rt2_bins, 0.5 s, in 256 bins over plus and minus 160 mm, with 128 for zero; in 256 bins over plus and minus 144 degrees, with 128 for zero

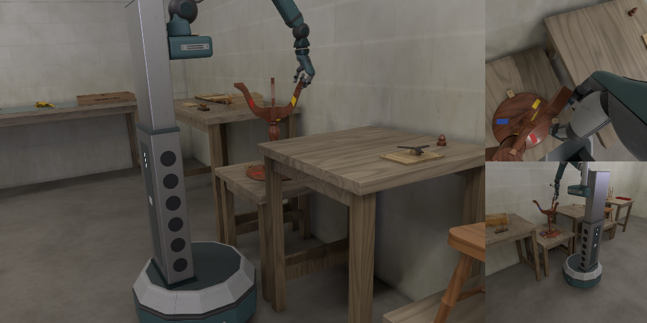R 593 -18 1020, -17 56 -81, 31 -75 -58, 20, tips 16 19 124, 15 66 125, 6 44 69. Base. Camera -468 -1550 1154, 42 87 -26, 89 -45 -6

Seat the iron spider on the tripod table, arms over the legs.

0 122 123 178 128 128 127 155 128 123 128 128 140 128 128 128 132 128 128 128
